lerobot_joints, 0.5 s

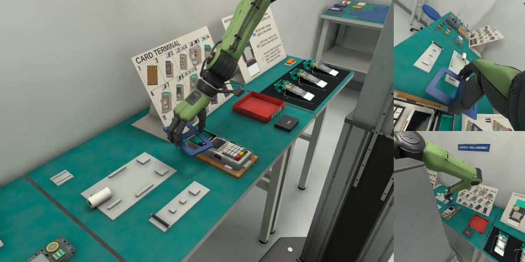R joints -43 53 103 -26 52, 281 -441 915, 2 -15 -99, 99 -11 4, 79, tips 15 0 124, 24 93 125, 7 93 125, -10 43 56. Torso joints 911. Base. Camera 791 93 1443, -59 -57 -57, -70 71 0
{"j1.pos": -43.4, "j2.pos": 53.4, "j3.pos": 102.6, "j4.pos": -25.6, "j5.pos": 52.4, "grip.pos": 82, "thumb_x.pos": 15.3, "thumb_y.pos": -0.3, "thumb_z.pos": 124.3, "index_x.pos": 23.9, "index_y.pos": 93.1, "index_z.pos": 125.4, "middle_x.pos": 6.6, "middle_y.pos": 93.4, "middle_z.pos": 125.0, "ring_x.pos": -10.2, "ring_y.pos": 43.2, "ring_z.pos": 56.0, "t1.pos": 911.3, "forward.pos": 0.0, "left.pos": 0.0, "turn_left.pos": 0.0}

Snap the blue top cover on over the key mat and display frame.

{"j1.pos": -52.7, "j2.pos": 51.6, "j3.pos": 104.9, "j4.pos": -15.0, "j5.pos": 47.6, "grip.pos": 67, "thumb_x.pos": 16.7, "thumb_y.pos": 18.1, "thumb_z.pos": 125.4, "index_x.pos": 22.6, "index_y.pos": 83.7, "index_z.pos": 126.6, "middle_x.pos": 6.6, "middle_y.pos": 86.1, "middle_z.pos": 125.0, "ring_x.pos": -10.2, "ring_y.pos": 43.3, "ring_z.pos": 56.0, "t1.pos": 915.4, "forward.pos": 0.0, "left.pos": 0.0, "turn_left.pos": 0.0}
